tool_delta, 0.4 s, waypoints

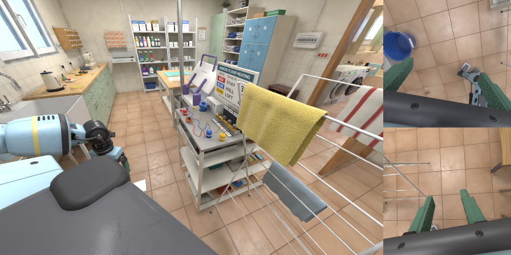R 568 480 -244, 41 88 24, 50 1 -87, 44. L -342 485 377, 0 100 0, 99 0 -11, 110. Base. Head 34 34. Camera 575, 0 57 82, 100 0 0

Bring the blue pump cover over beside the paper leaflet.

R500501500500500499500 L500501500500501501500 B527546434 E500500
